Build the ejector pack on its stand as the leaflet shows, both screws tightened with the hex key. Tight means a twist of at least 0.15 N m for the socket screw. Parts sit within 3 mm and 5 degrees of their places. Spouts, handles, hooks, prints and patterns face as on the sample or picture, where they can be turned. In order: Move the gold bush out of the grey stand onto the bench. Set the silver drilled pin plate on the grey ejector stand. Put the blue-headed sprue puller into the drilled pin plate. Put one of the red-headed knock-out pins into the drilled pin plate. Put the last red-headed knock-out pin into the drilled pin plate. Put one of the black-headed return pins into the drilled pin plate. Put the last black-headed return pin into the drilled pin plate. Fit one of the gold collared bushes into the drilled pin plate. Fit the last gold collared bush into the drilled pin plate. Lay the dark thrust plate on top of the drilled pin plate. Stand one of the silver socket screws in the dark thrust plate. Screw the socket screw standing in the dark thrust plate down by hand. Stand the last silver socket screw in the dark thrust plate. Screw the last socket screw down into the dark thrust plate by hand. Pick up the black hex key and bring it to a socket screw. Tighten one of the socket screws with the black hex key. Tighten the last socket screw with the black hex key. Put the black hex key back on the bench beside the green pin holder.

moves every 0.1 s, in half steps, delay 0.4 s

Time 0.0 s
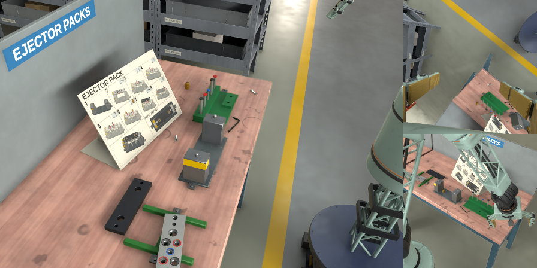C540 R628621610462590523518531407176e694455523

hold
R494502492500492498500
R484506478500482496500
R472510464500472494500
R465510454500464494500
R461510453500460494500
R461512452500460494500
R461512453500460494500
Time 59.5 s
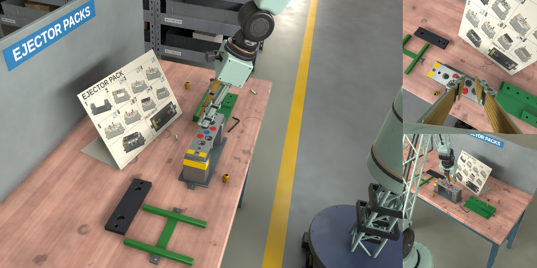C540 R513672476466594499495499600033e602492480

R510506618502518500500
R512506620502518500500
R512506622502516500500
R512506620502516500500
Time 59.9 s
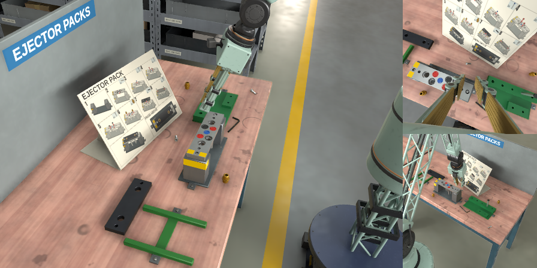C540 R515672494467594501504501600034e604491491

R512508620502518500500
R512508620502518500500
R512508622502518500500
R512506616502516500500
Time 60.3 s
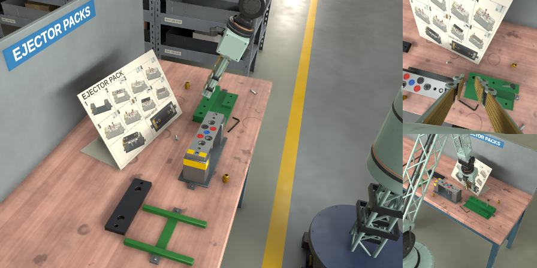C540 R517673521467594505517501599034e604492504

R511506608502516500500
R509504584504512500500
R507504558504508500500
R504502530
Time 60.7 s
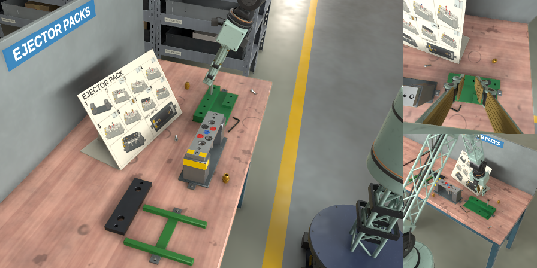C540 R519674545468594508528501596034e605494518

hold
hold
hold
hold
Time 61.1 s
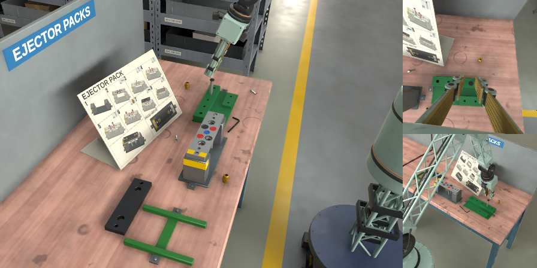C540 R520675560468594511535501594034e606496527

R500514500
R500530500500502498500
R502540500
R502534500
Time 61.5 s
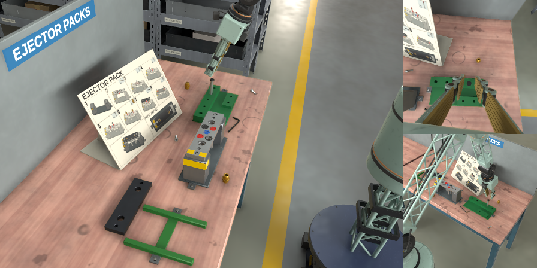C540 R521675560468594512535500594034e606496527

R502518500
R500508500
hold
R500500500500500500466
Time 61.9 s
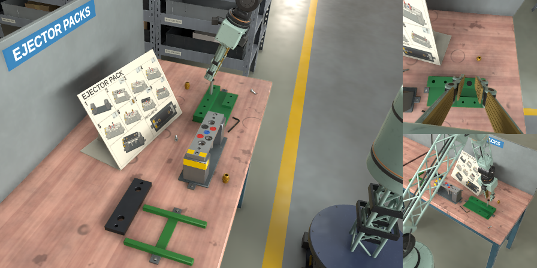C540 R521681560470594512536500593034e603499528

hold
hold
hold
hold
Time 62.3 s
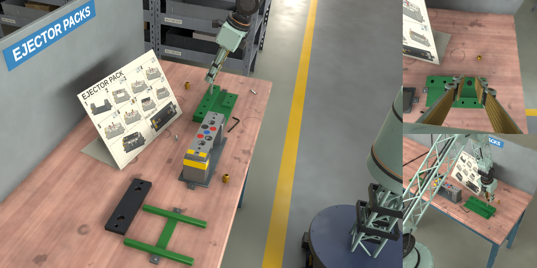C540 R521683560469594512536500593034e602500529

hold
hold
hold
hold
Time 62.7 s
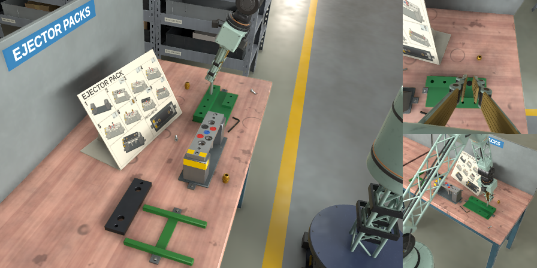C540 R521683560469594512536500593017e602501529

hold
R500482500
R500462498
R502440492500498500500
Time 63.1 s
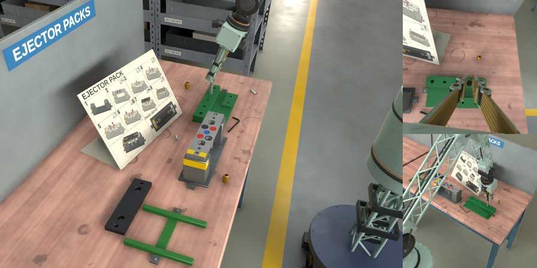C540 R521683560469594512536500593016e602501529

R498430480500494500500
R497428454500490500500
R495432428500488500500
R495442408500486500500
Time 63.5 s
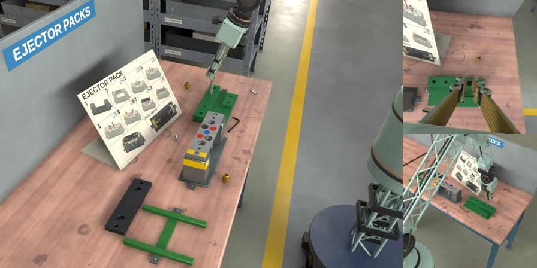C540 R521679560469594512536500593016e604498528

R495450400500484498500
R495458398498484498500
R495464394496486498500
R495468394496486500500
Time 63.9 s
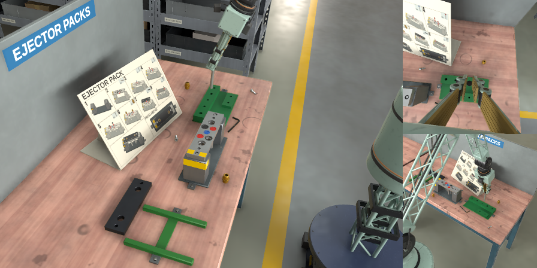C540 R520664549468594511530499595016e612489521

R495472392498484500500
R495474390498484500500
R495476390498484500500
R495480390496484500500
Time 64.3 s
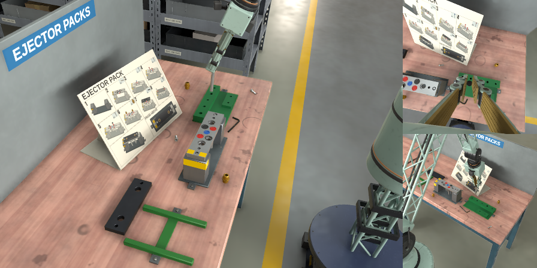C540 R519655529467594508520499598016e617482508

R495482390496486500500
R495484388496486500500
R493488388498484498500
R493496388498484498500
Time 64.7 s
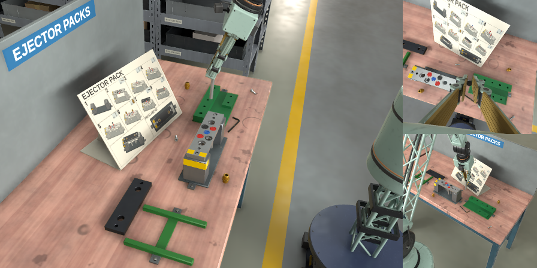C540 R518650507467594505509498600016e620479497

R495502390496484500500
R497514396496486502500
R497522408496486500500
R495532434498488500500
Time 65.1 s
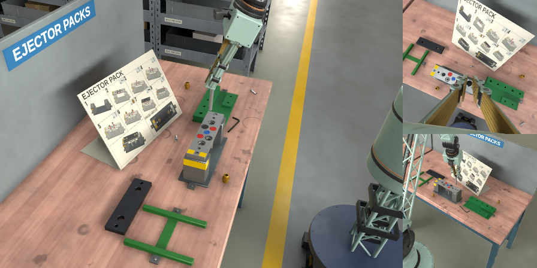C540 R517647484467594501499498600016e622477486

R495532462498492500500
R500520484
R500508496496498500500
hold
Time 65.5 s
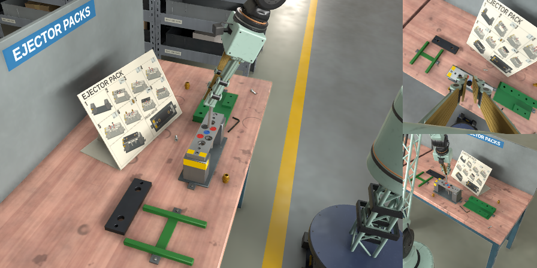C540 R516650464467594498490499599016e620479476

hold
hold
hold
R502510498
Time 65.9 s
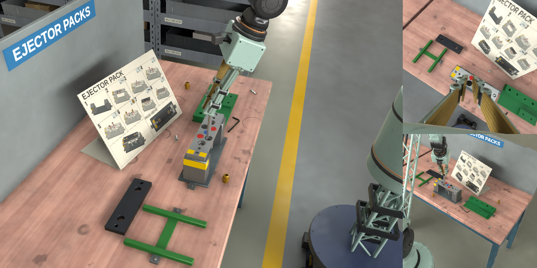C540 R516653461467594496487500599016e617481474

R502522496
R500532498
R500536500
R502546500
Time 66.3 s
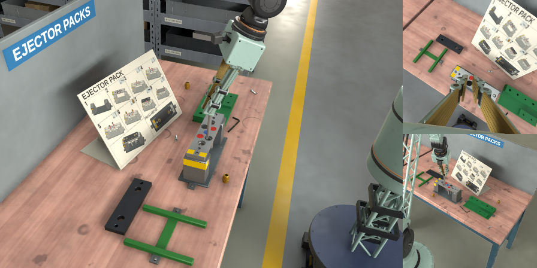C540 R516653461467594495487500599016e617481474

R504572500
R502598500
R492504498500500500500
hold
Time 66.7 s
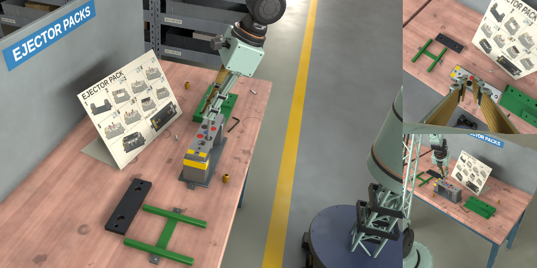C540 R516657461466594495487500599016e614483474

hold
hold
hold
hold
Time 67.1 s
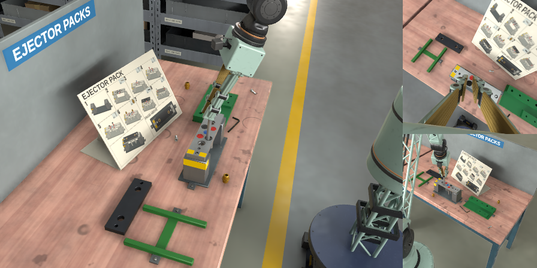C540 R516657460466594495487500599016e614483474

R500502500
R500500500
R502498500
R502492502
R504486502
R504480502500500498500
R504480502
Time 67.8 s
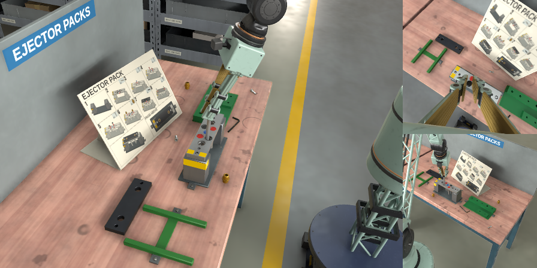C540 R516657460466594495487500599016e614483474

R502486502502500498500
hold
hold
hold
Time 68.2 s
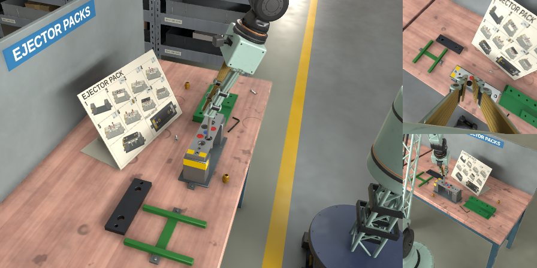C540 R516654461466594495487500599016e616481474

R500498500
hold
hold
R498512498
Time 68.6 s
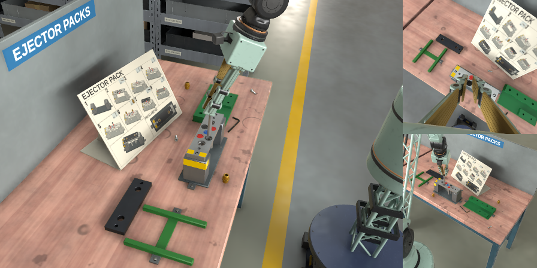C540 R516653461467594496487500599016e617481474

R498524498
R498532498
R500534500
R500544500
R500558500
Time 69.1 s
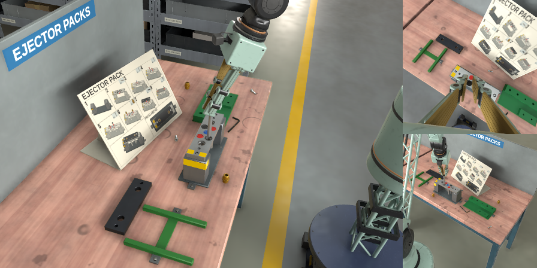C540 R516654461467594496487500599016e617481474

R500564500
R500564500
R500556500
R500542500
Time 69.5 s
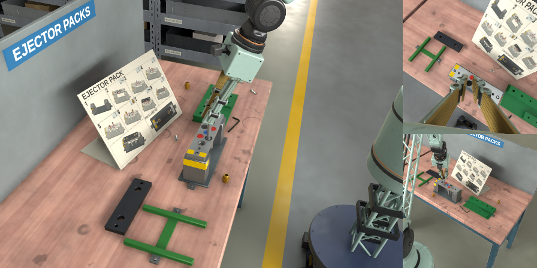C540 R516663461466594496487500599016e611485473

R500522500
hold
hold
hold
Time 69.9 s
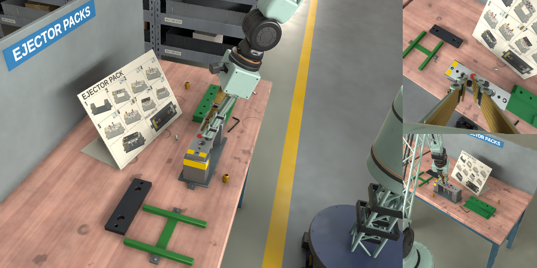C540 R516674461467594496487500599016e603492472

R500500500498500500515
hold
R500500500500500500500
hold
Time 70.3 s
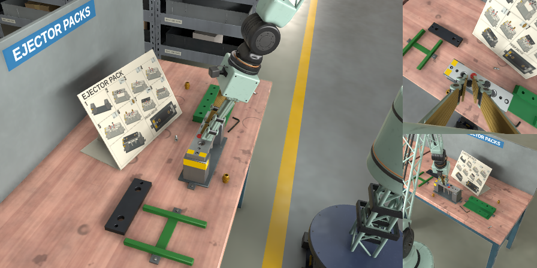C540 R516677461467594496487500599016e601494472

hold
hold
R500482500
R502462498500500500505
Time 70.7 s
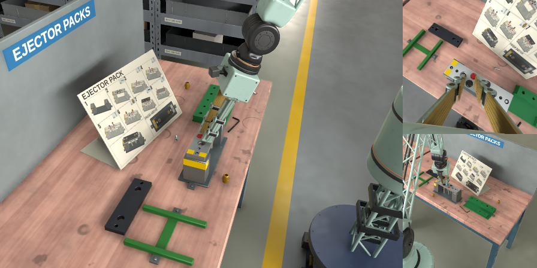C540 R516677461467594496487500599031e601494472

R512442488500498500500
R524442472500494500500
R539478451500492500500
R551524439500492500500
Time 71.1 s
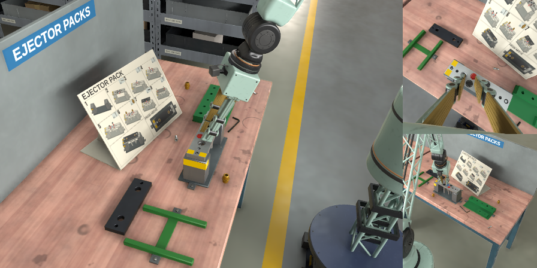C540 R516675461466594496487500599031e602494472

R549568435500492500500
R545584443498492500500
R535588458500494500500
R528588466500494500500
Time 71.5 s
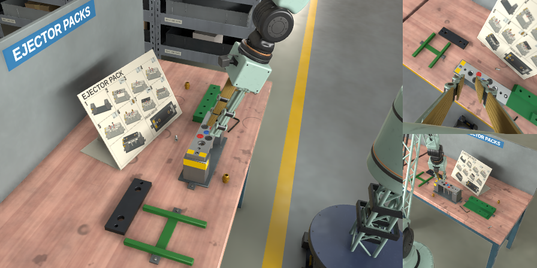C540 R522667454466594494483500599036e610486470

R518572476
R508548488498496498500
R502522496
hold
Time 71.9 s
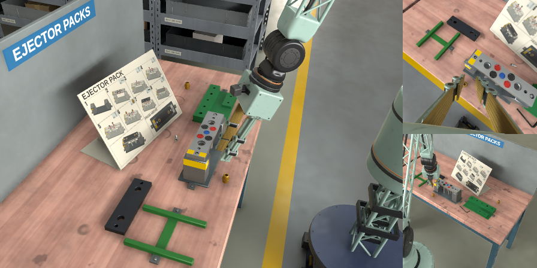C540 R530684444466594492478500598036e603494462

R500500500500500500500
hold
hold
hold
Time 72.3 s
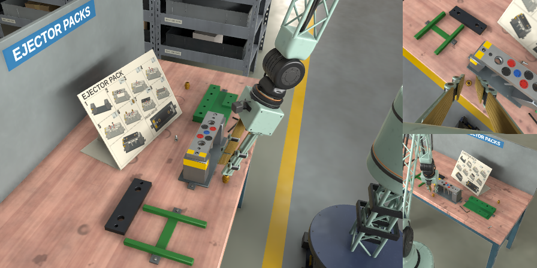C540 R532693442467594491476501597036e597501458

R500510500
R500520498
R500530498
R500532500
R500530500
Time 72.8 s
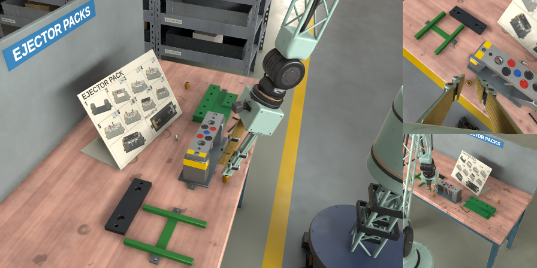C540 R532692442467594491476500597037e596501458

R498524500
R500512500
R500506500
hold
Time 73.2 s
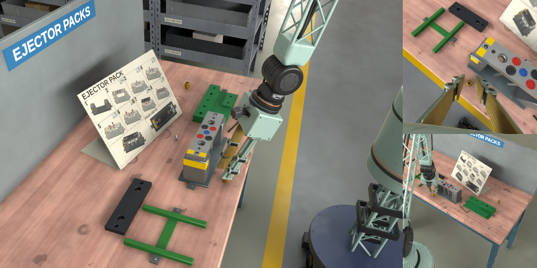C540 R532697441467594491476500597036e593505457

R500500500500500500464
hold
hold
hold
